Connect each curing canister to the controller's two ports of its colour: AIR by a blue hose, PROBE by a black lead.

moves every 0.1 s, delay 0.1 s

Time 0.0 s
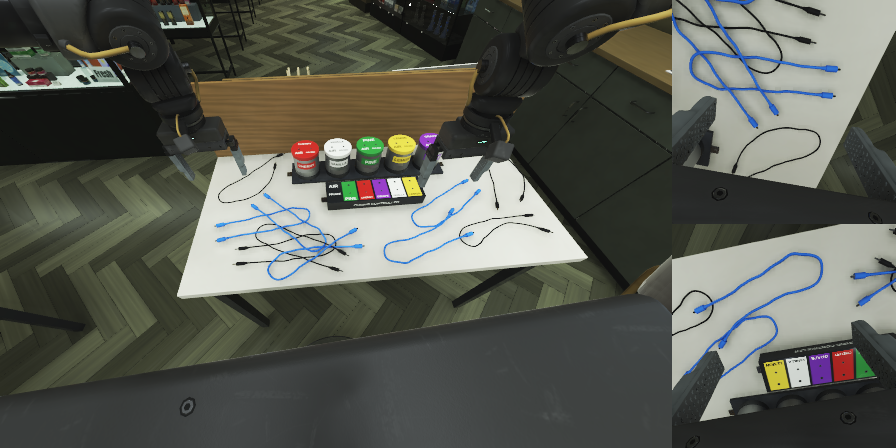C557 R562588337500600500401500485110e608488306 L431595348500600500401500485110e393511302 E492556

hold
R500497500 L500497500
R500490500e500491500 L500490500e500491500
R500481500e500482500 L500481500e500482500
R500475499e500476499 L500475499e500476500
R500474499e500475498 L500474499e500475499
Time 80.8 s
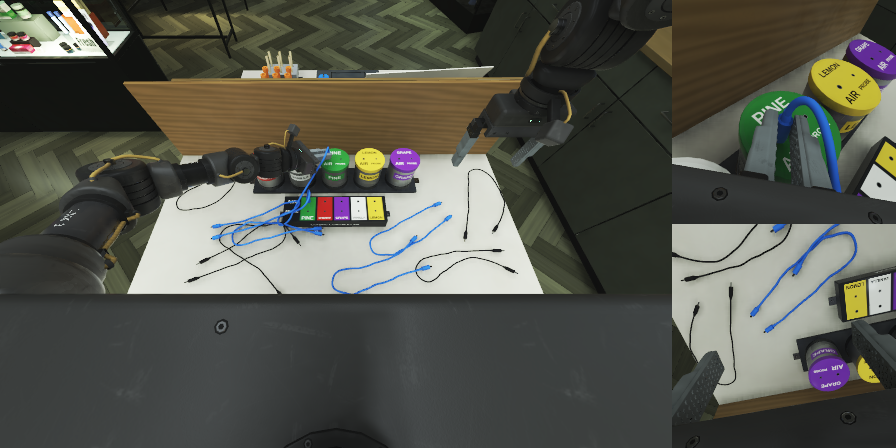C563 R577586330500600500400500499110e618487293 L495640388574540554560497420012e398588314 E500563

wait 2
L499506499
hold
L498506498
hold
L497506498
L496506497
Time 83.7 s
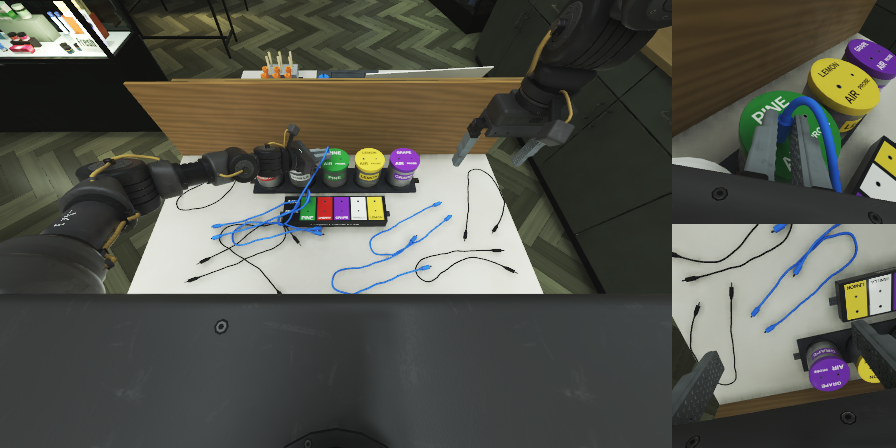C563 R577586330500600500400500499110e618487293 L495640388575540553559497419012e398588315 E500563

L498506505
L498506506
L498506508
hold
L498506506
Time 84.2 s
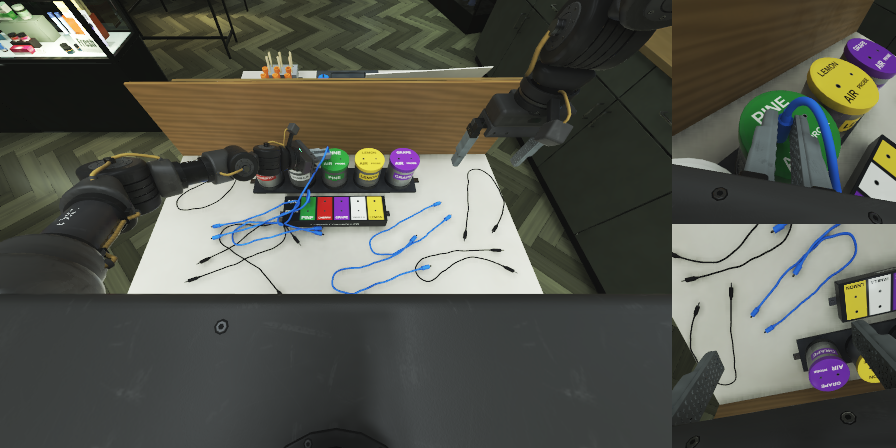C563 R576586330500600501400500499110e618487293 L495640389575541552558496419012e398588315 E500563

L498506504
L497506502
L497506500
L497505498
L497505497
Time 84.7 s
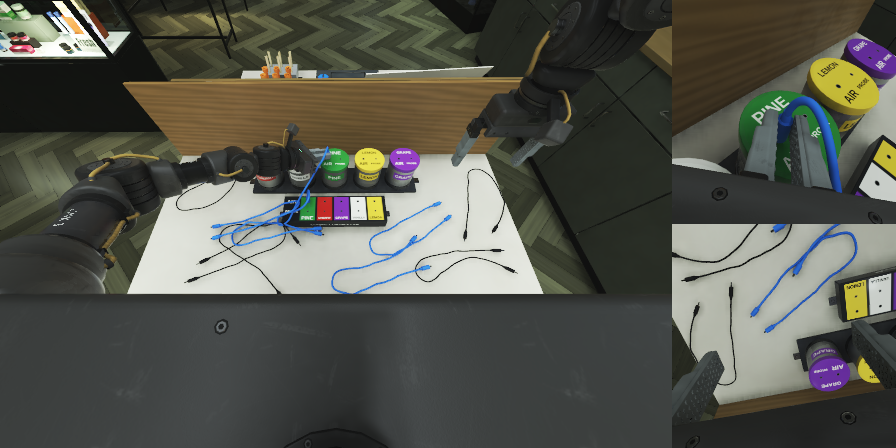C563 R576586330500600500400500499110e618487292 L494640388575540553559497419012e397588314 E500563

L497506496
L498506496
hold
hold
L498506497
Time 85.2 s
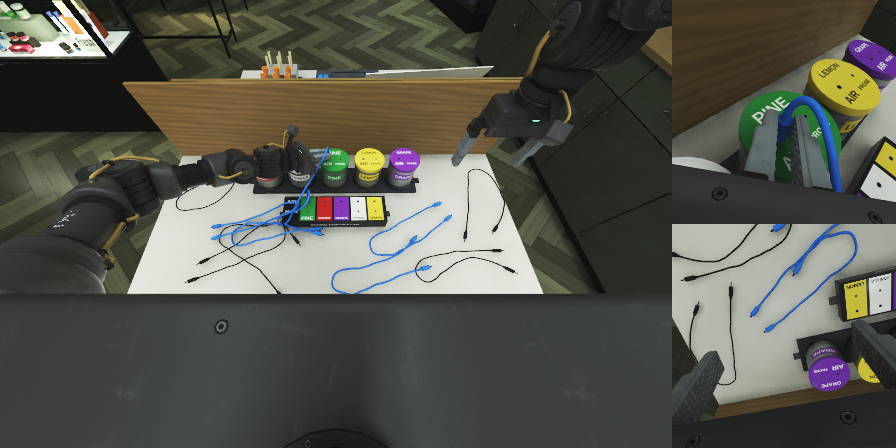C563 R576586330500600500400500499110e618487292 L494640388574539554560497420012e397589313 E500563

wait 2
L499501498499500501500
L498501497
L498500497498501502500
L498498496
hold
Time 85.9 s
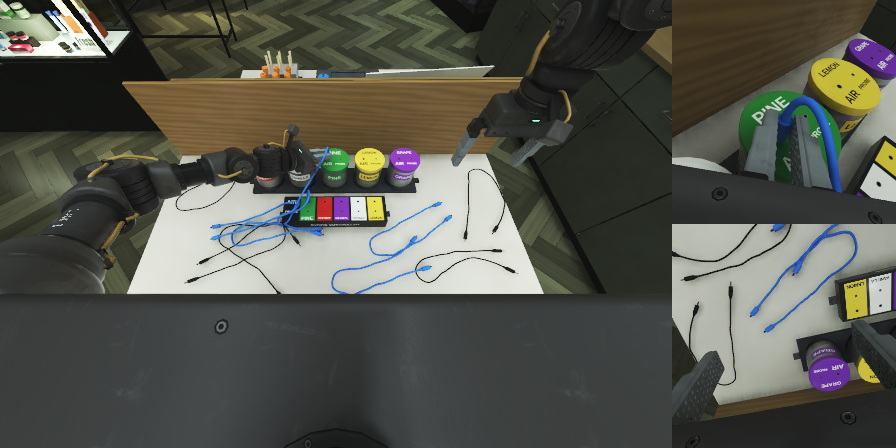C563 R576586330500600500400500499110e618486292 L494640387574541553559497419012e397588313 E500563

L498498496
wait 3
L498498496502501498500
L499498496505501497500
L499499496504501497500
L499500497
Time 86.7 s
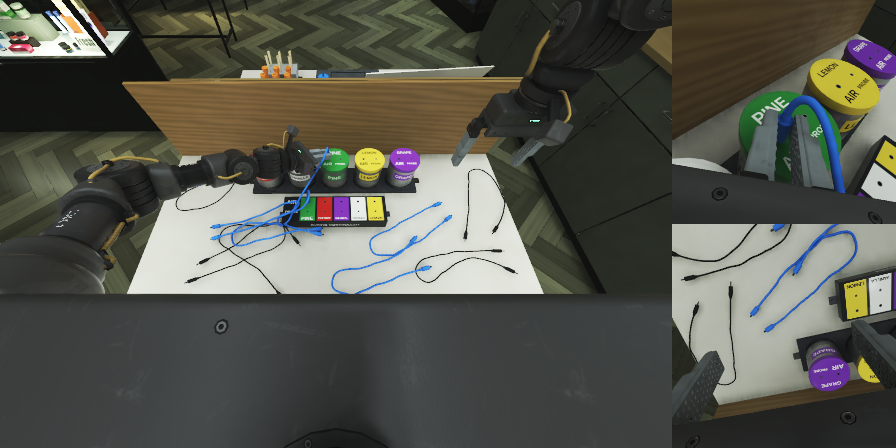C563 R576586330500600500400500499110e618486292 L495640387575537555559500419012e397590312 E500563

L499503497
L499505497
L499507497
L499509497
hold
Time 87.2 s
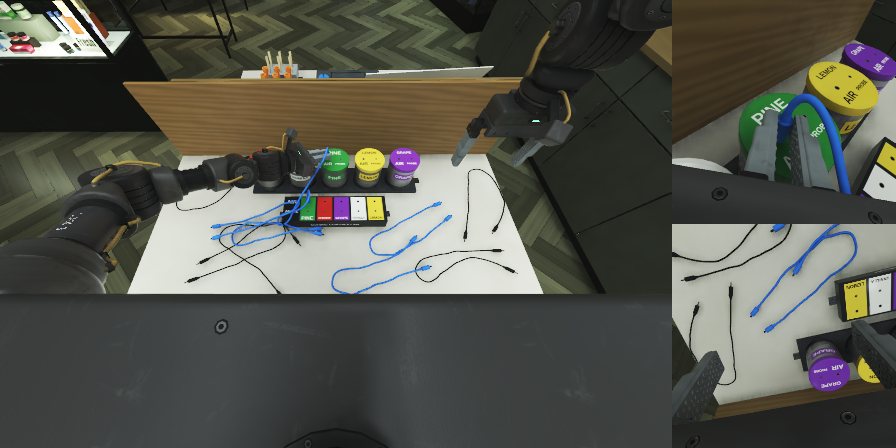C563 R576586330500600500400500499110e618487293 L494640388576534555558500419012e397591312 E500563

hold
L499511497
L499513497
L499515497
L500516497
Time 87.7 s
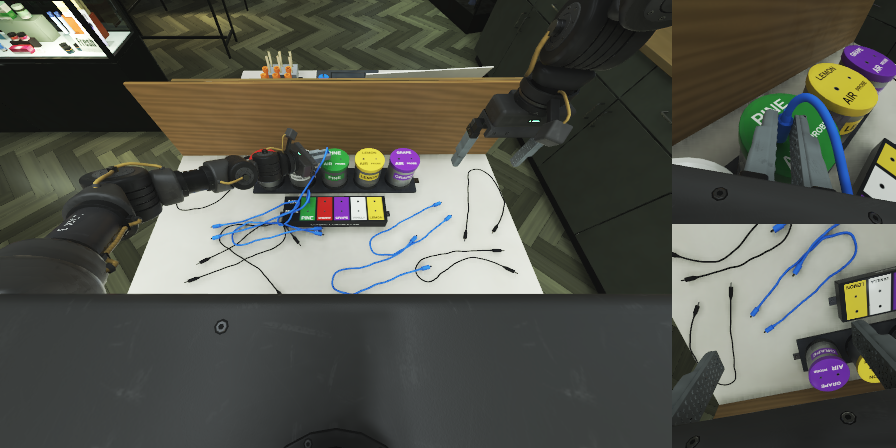C563 R576586330500600500400500499110e618487293 L494640388577533555558500419012e397592312 E500563

hold
hold
L500518498
L499520498496500504500
L499521498
hold
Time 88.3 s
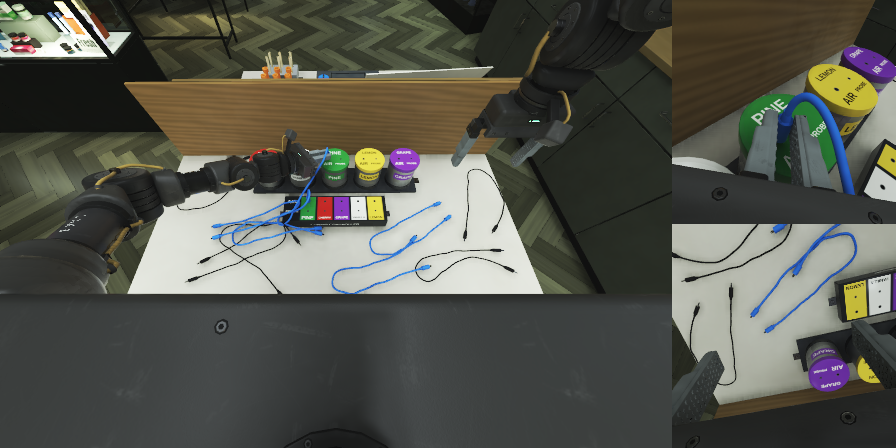C563 R576586330500600501400500499110e618487294 L494640389577532556559500419012e398592313 E500563

hold
hold
hold
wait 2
L499520498
L499522498
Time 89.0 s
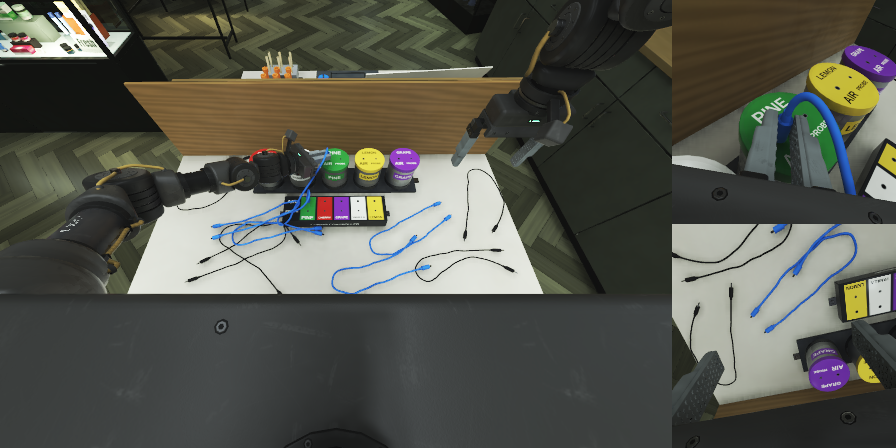C563 R576586330500600501400500499110e618487293 L494641389576533556559500419012e398592313 E500563

L499523498495501505500
L499524498
L499524498
L499524498
hold
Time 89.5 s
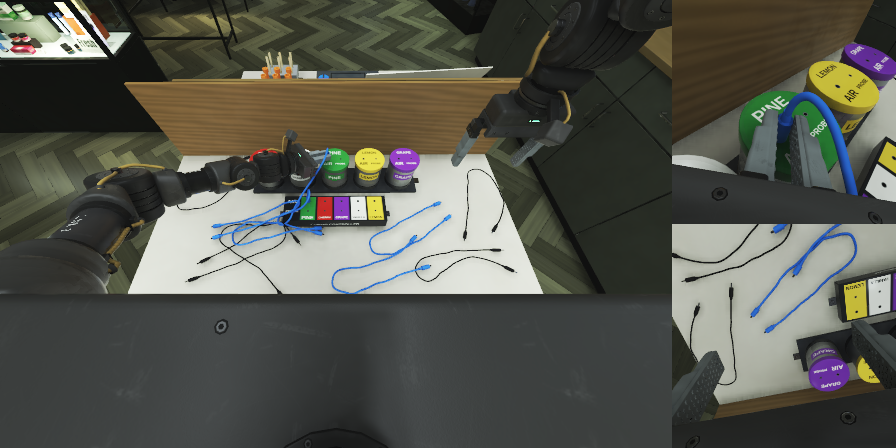C563 R576586330500600501400500499110e618487294 L494641389577533555558500419012e398593313 E500563

hold
hold
L499523498
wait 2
L499519498496500504500
L500515499
L500510499497500503500
L500507499
L500506499
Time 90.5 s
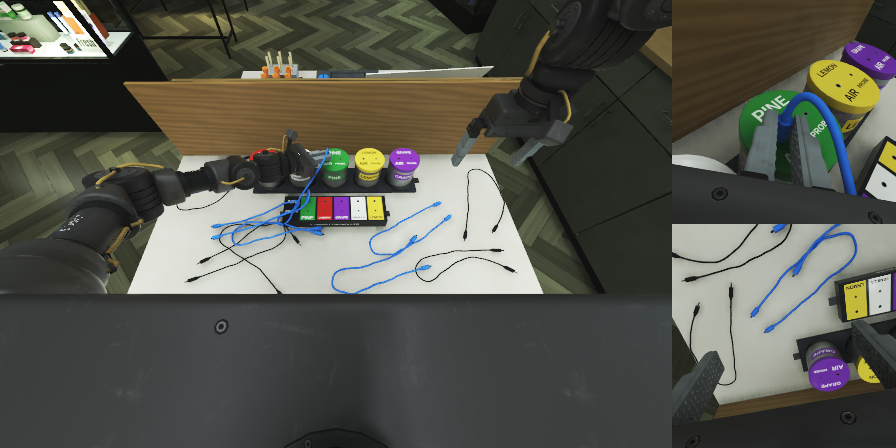C563 R576586330500600500400500499110e618487293 L494641388576534555558500419012e397592312 E500563

hold
hold
L500500500500500500500
hold
hold
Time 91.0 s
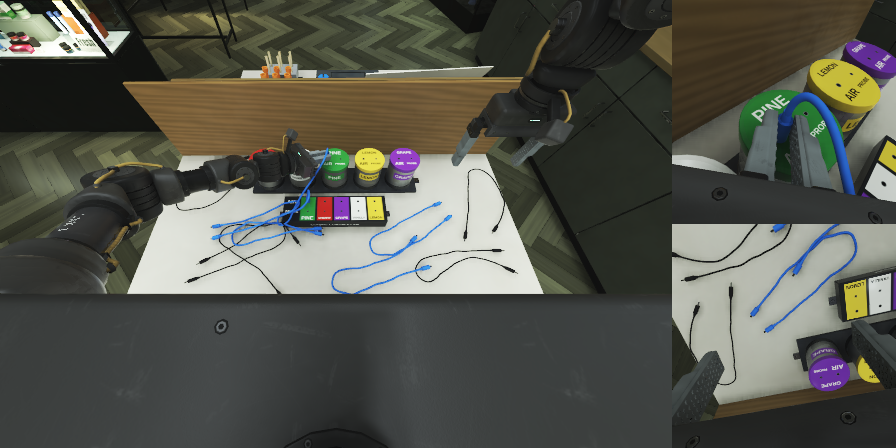C563 R576586330500600500400500499110e618486292 L494641387576535555558500419012e397591312 E500563

hold
L500500500500500500516
hold
hold
hold
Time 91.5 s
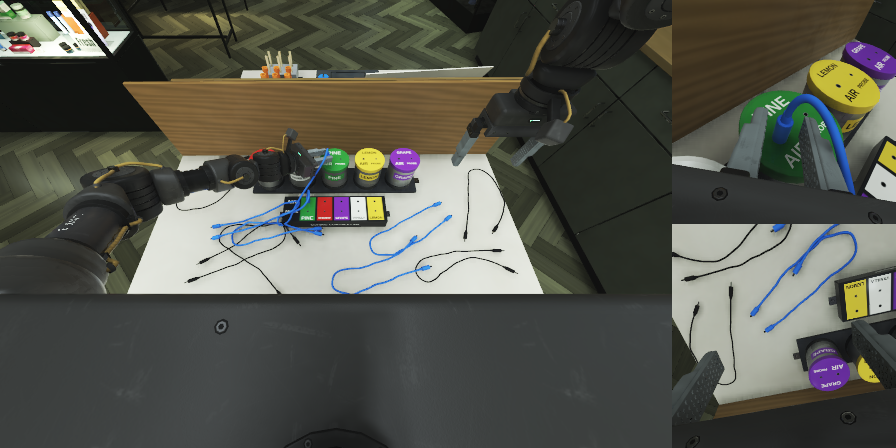C563 R576586330500600500400500499110e618486292 L494641388576535555558500419028e397591312 E500563

hold
hold
L494499495499500501500
L487497489
L475489481
L466483475
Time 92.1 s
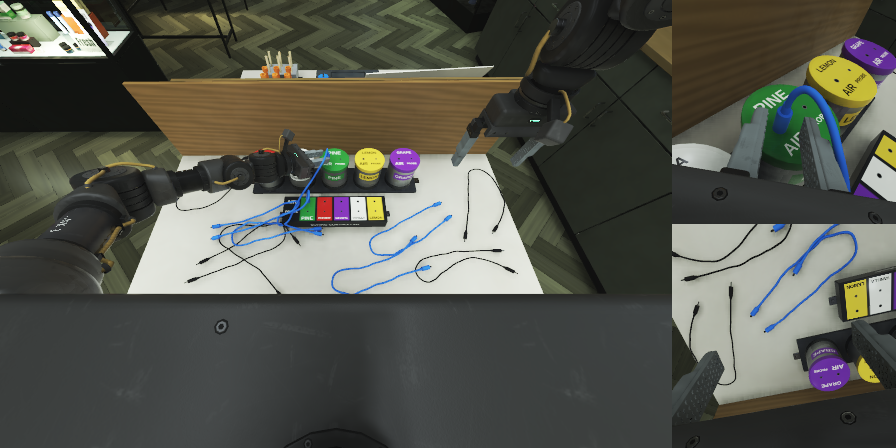C563 R576586330500600500400500499110e618487292 L489639383576536554558499419028e391590309 E500563

L459479470500500501500
L456480465500501502500
L454484463499502505500
L452489463497503508500
L452493464495505512500
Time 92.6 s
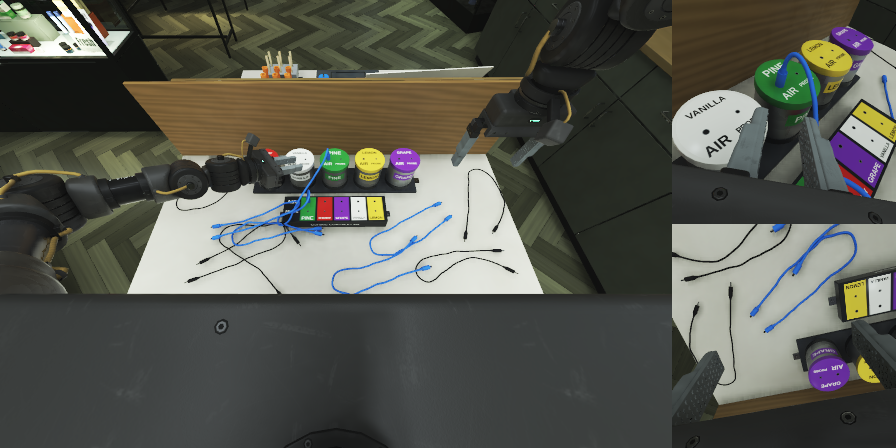C563 R577586330500600500400500499110e618487292 L467631366574542552557502418028e368578295 E500563

L451498463493506516500
L451503463492507520500
L451508465490507522500e482465486
L452513468489508525500e489467494
L452518469488509527500
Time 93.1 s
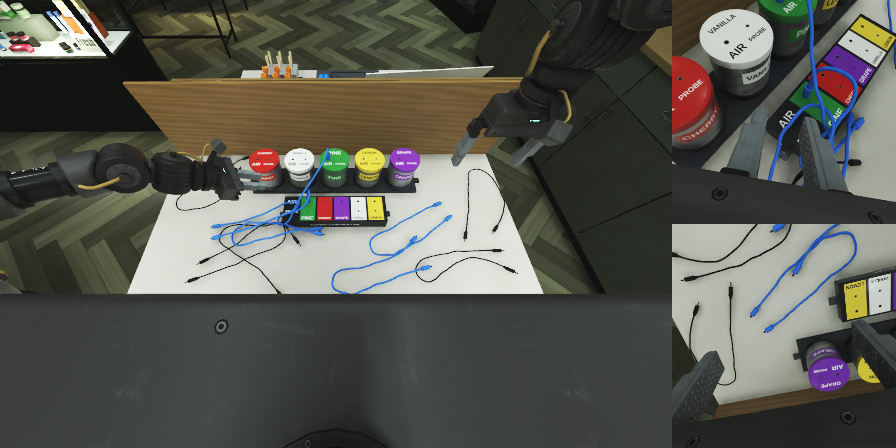C563 R577586330500600500400500499110e618487292 L443632348560572537546507411028e356561286 E500563

L454523471488509529500
L455526473488508529500
L456529475488508529500
L455531477487507529500
L456534478487506528500
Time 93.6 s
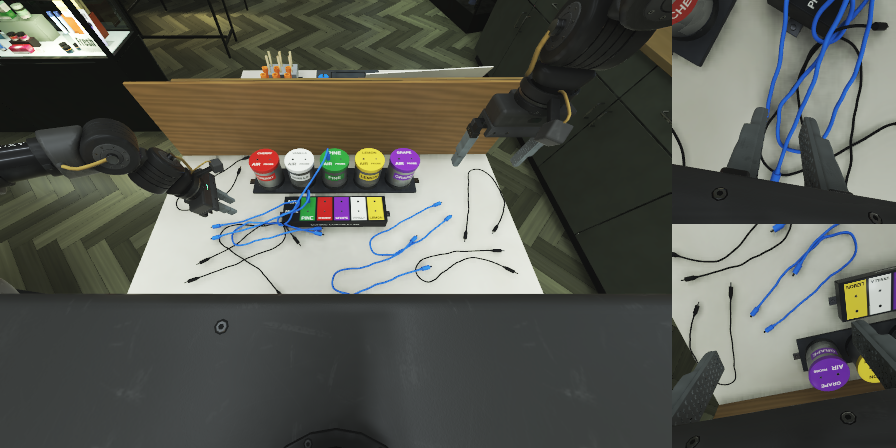C563 R576586330500600500400500499110e618487292 L420646334521597513529506404028e359555292 E500563

L458536479488505526500e524506529
L463538481490503523500e522511525
L470536486492502518500e519513520
L480529490495501511500
L489519496498500505500
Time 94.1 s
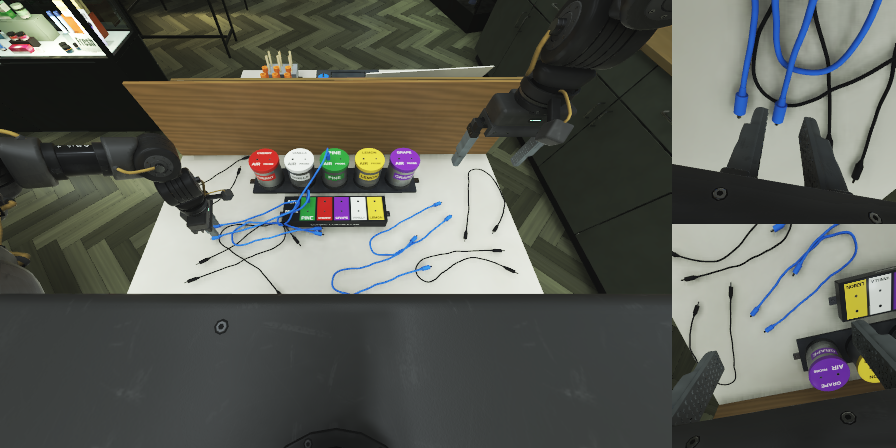C563 R576586330500600500400500499110e618486292 L403663326488599496523499403028e368560302 E500563

L496510498
hold
hold
hold
L500505501500499502500
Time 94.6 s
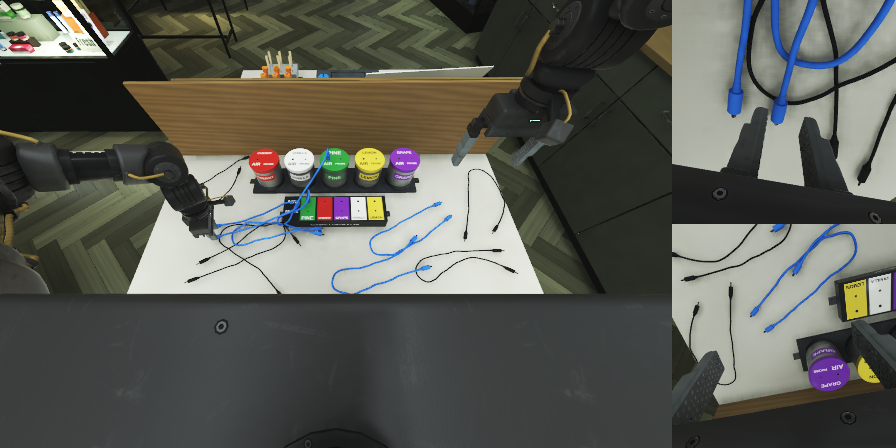C563 R576586330500600500400500499110e618486292 L403665325487599496523499403028e369562303 E500563

L499511502500498502500
L499515502500497502500
L498516502
L498515500500499501500
L498511499
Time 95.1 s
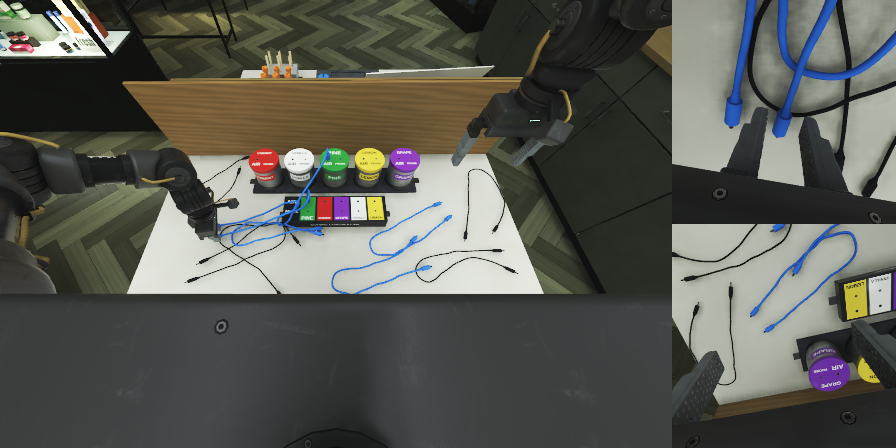C563 R576586330500600500400500499110e618486292 L402672326484599495527500404028e372566304 E500563

L499507499
L500504500
hold
hold
hold
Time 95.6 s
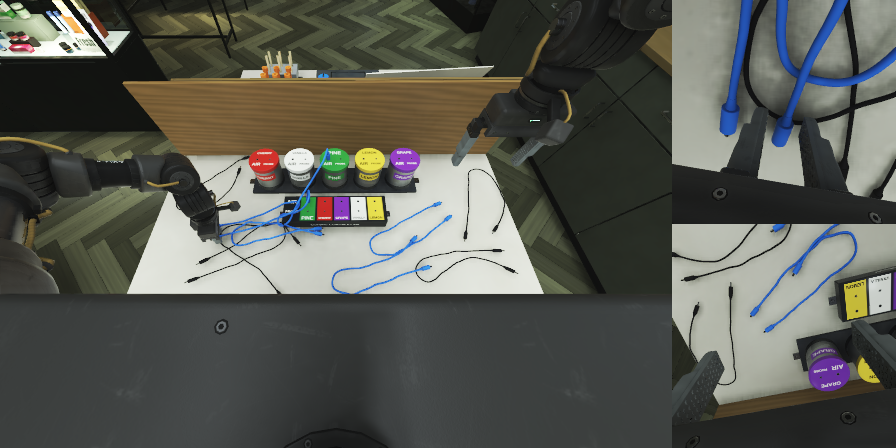C563 R576586330500600500400500499110e618486292 L402674326484599495527500404028e372568304 E500563

L500500500500500500472
hold
hold
hold
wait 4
L500491501
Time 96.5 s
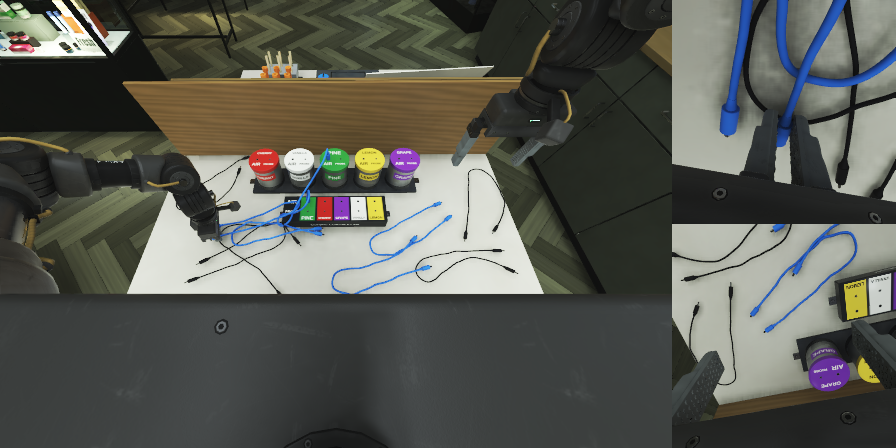C563 R576586330500600500400500499110e618486292 L402675326484599495527500404012e372568304 E500563

L501482503501500499500
L502470510502499496500
L504462517504497493500
L509461527508494486500
L513465534512492480500
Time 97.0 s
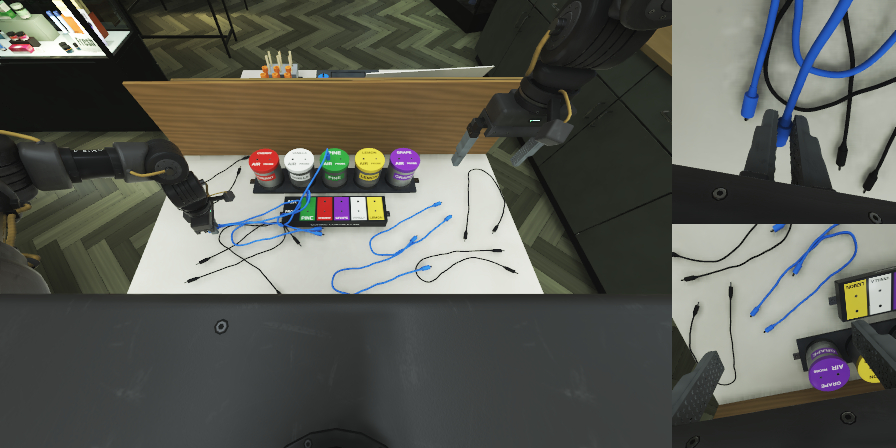C563 R576586330500600500400500499110e618486292 L403662331491600500529502404012e366559300 E500563

L516471538514489475500
L517475537515487474500
L519478536516485473500
L520479535516484473500
L521480535516484473500
